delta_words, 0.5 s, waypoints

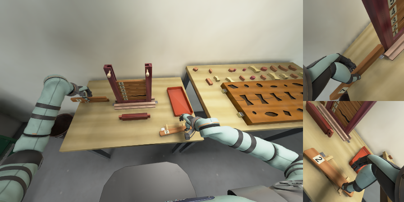R 194 545 242, 0 100 0, -22 0 98, 49, tips 13 8 104, 18 70 105, 4 70 106. L -370 485 378, 2 99 -10, 5 -11 -99, 7, tips 13 -31 105, 19 -51 104, 4 -50 103. Base. Camera 1345, 1 80 60, 100 -2 0

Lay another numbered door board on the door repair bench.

R away 1 tipleft 1 open 1t499500499i500500500m500500500 L left 40 down 95 away 20 tipleft 1 close 7t500488496i499506498m500506497 B500500500
